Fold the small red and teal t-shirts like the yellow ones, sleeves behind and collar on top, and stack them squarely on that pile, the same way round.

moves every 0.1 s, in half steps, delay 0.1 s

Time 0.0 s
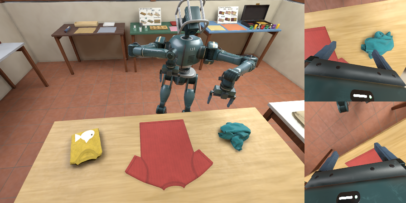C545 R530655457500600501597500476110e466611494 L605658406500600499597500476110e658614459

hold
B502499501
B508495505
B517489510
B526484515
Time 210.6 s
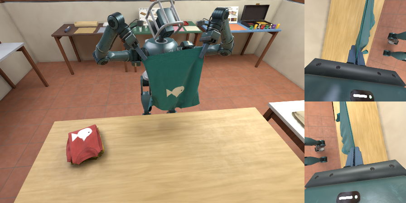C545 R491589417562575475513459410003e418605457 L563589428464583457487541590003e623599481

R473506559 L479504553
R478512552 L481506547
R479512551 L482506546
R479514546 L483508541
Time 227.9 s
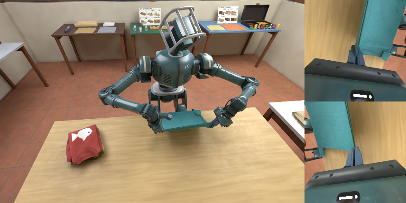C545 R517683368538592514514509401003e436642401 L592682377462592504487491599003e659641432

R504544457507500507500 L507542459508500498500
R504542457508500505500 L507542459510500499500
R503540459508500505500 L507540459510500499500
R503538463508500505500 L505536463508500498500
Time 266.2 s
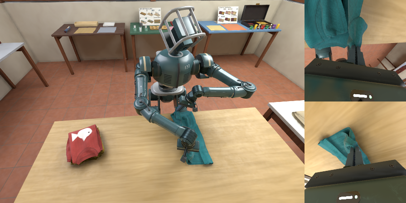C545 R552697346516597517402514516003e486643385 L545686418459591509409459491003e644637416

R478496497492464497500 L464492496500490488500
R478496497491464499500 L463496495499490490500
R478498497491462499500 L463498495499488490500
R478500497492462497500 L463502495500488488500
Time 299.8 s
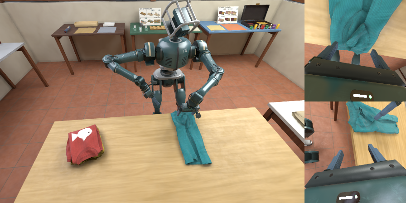C545 R511692441563569465512447416075e415636499 L560695415488597522401491486101e613637461

L504534498487500491500
L504532498487500491500
L501526498488500492500
L501522498488500492500
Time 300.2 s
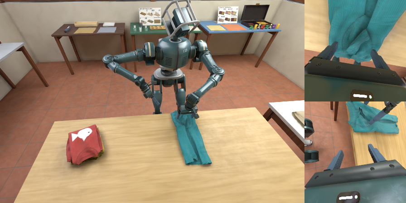C545 R511692441563570465512447416075e415636499 L560702414495599512401497486101e615638461

L500520500
L500518500
L502516501
L500512500
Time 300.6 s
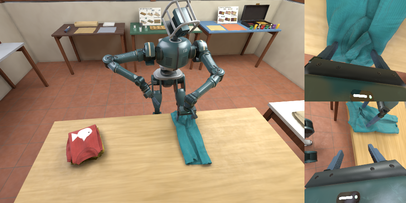C545 R511692441563570465512447416075e415636499 L560707414498600507401499486101e615640462

L500510500500500500497
L500508500501500498509
hold
hold
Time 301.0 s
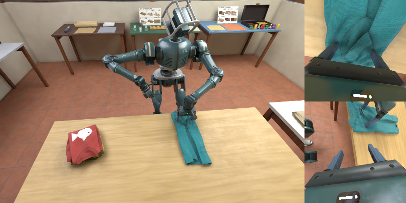C545 R511692441563569465512447416075e415636499 L560709414499600507401499486100e614640462

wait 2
L501506503
L499506504
L500506507
L500506512
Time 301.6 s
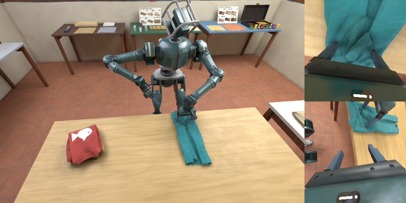C545 R511692441563569465512447416075e415636498 L560709414498600507401499486100e615640462

L499506516
L498506518501500498500
L498506521
L499506523
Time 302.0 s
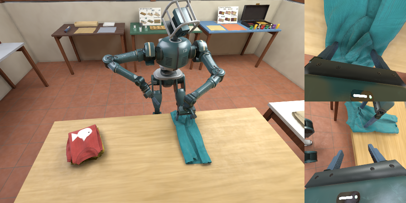C545 R511692441563569465512447416075e415636498 L560709417498600506401499486100e617640462

L499506528
L497506529
L496506531
L496506531
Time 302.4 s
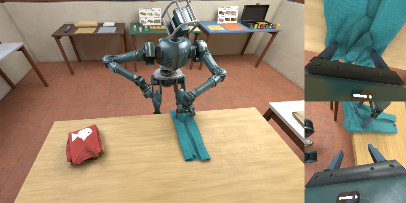C545 R511692441563569465512447416075e415636499 L559709422498600506401499486100e620640463

L499506523
hold
hold
hold
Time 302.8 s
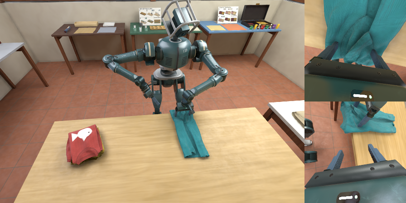C545 R511692441563569465512447416075e415636499 L559709426498600506401499486100e621640463

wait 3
R500506500496500499500 L502484504501500498497
R501510503494500498500 L503462502501500498495
R501512506493500500500 L504454501
R499512504493500500500 L504460501500502500500
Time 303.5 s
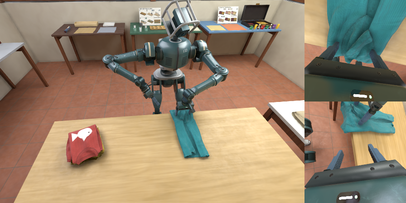C545 R511693441563568463512444418075e415636499 L559703426499600506401500486095e622637463

R501510503494500498500 L506474502496508502500
R501508503494500498500 L508486503492514502500
R501506503 L509490504489516502500
R501506503496500499500 L509490504488518504496
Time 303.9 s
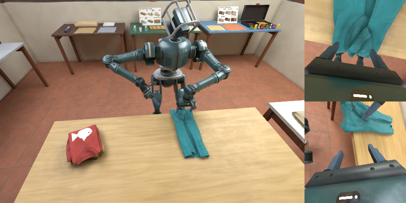C545 R511696442564566460512440421075e415636500 L561698427498600502400498493095e626634464

R502506501 L514492504488518504500
R502506501496500499500 L517492507489518502496
R502506501 L519492508489516502500
R501506503497500498500 L519492508488516504500
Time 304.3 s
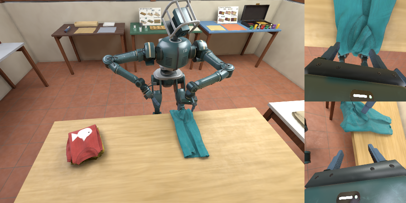C545 R512697442564564458511438423075e415637500 L564696428495600494400496507089e633632467

R502506504496500499500 L521494509488518504500
R501506503 L522494510489518502497
R502506501496500499500 L524494511491516503500
R502506501 L526492512489516505500
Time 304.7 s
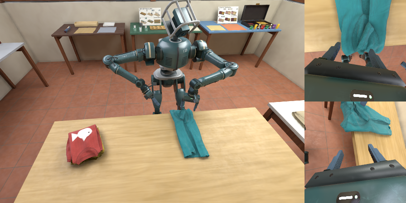C545 R512698443564563456511436424075e415637500 L568695430491599485402494520086e642632471

R503506502496500499500 L526494512488518504500
R503506502496500499500 L526494512489518502500
R502506504496500499500 L527496513489516502500
R502506501496500499500 L527496513488516504496
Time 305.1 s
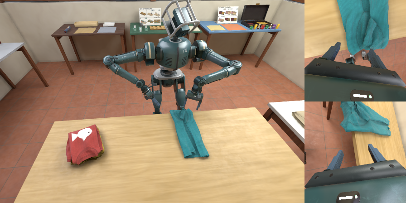C545 R512699443565561454511434426075e415638500 L573693432487597479405494532086e648632475

R503506502 L527496513488518504500
R503506502496500499500 L525496514491518503495
R503506502 L525496514491518503500
R502506501496500499500 L525496514488516504500
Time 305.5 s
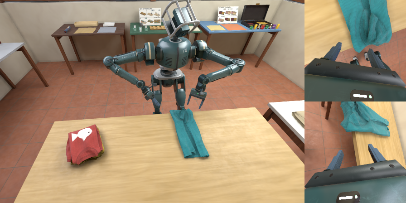C545 R513701443565560453511431428075e415639500 L579692435481594473411495545081e657632483

R502506501 L523498513488516504500
R503506502496500499500 L520498513489518502497
R503506502496500499500e500522512 L518498512489518502500
R502506504497500498500e500528519 L518498512488516504500
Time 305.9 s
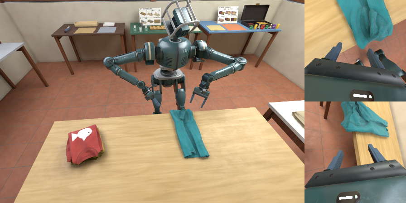C545 R514702444565558451510429431075e415642500 L585691438474591466419498558078e666633493

R501508503497500498500e498528521 L516498513489516505500
R502506501496502499500e501526517 L511498512491518503497e521496530
R502506501496502499500e501526517 L508500510489518502500
R502506504496500499500e502526518 L509500508486516503500
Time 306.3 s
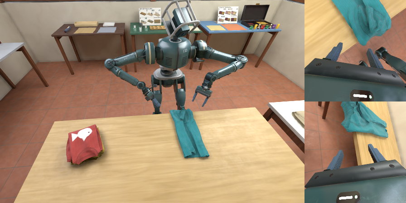C545 R514703444565556449509427433075e415648504 L588691441467587463427501568075e670633500

R505506503494500498500e503534524 L507502512486514500500
R503506502493500500500e505540532 L505502511484512495500
L501502506489508495500
hold
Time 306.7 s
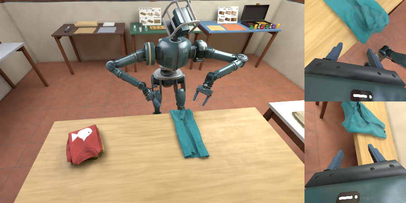C545 R515704445566553447509424436075e416653509 L589691443464583458434509574075e673634505

L500502500
hold
R500502500498500499500 L502500501498502499500
R502504501496500499500e503520517 L502502504492506495500
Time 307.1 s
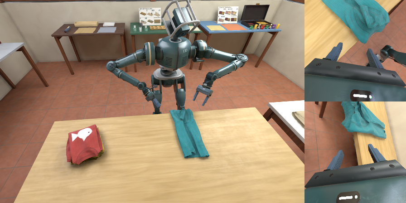C545 R515705445566553446509424436075e416654510 L589692443464582456435511575075e673634505

R503506502493500500500e506532528 L502506508486510493500
R504508505491500499500e510536533 L502508511481512492500
R505508503489500498500e511536534 L504510512479512491500
R505508503491500499500e513538535 L503510514479514491500
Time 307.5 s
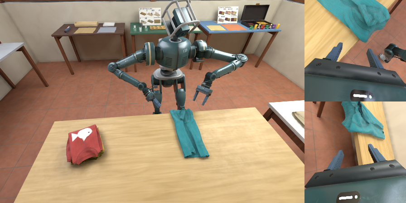C545 R516706446566549443509420441075e418662516 L590693445465579450442524578075e674636509

R505506503491500499500e514534533 L501512513479514491500
R505506503491500499500 L501514513481512492500
R505508503491500499500 L501514513481512492500
R505510503492500497500 L503516514479514491500
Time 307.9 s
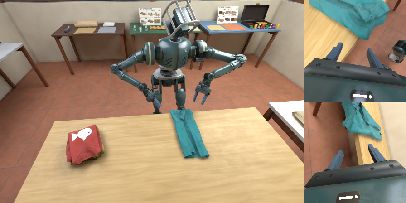C545 R517707446567545441508416446075e420667521 L590695448464574442450537578075e675638512

R505508503491500499500 L501516513481514492500
R506506502493502500500 L501514510486510493500
R505506503494502498500 L500510507487508494500
R503504502496500499500 L498508506488508497500e500536529
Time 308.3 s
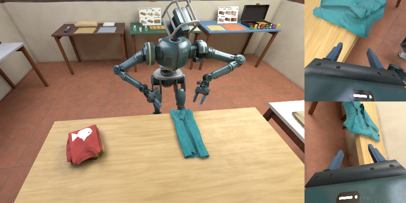C545 R518709447567540437507413451075e425674529 L590699450463567436461552576075e676642517

R503502502496500499500 L498508506489508498500e499554542
R504502501496500499500 L500510507491506496500e497560548
R502504501496500499500 L501508506492506495500e492556545
R502504501 L499508504492506497500e489554546
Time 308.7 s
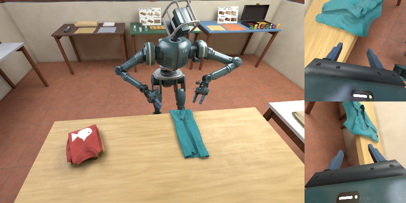C545 R519710447567538436507411454075e426676530 L590700451461563433466558574075e676651524

R503504502496500499500 L499508504492504497500e486552546
R506502502494500498500 L501510506489506495500e481556554
R506504502494500498500 L501510506486508496500e474560565
R506504502494500498500 L500512507484510495500e469558568
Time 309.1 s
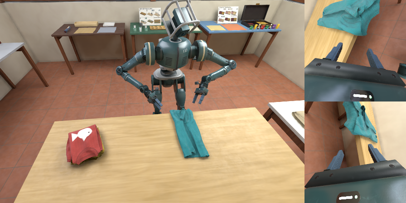C545 R519710448567535435506410458075e428678533 L590702452460559430472565571075e673663535

R507504504493500500500 L502514508481512492500e466548566
R507504504491500499500 L502514508479512491500e469538561
R508504503491500499500 L501512506479512491500e474526550
R507504500491500499500 L501510503479512491500e479518539
